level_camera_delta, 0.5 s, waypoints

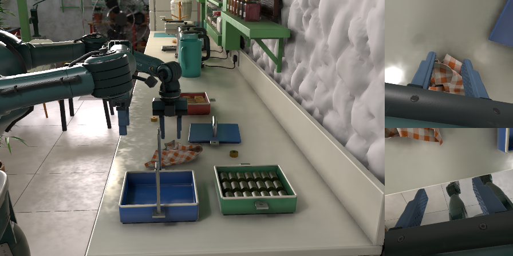R -193 397 1119, 0 100 0, 6 0 -100, 70. L -71 487 1284, 0 100 0, 100 0 1, 40. Base. Camera 534, 0 34 94, 100 0 0

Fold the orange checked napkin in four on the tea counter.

R500500500 L500533497500508500500 B500500500
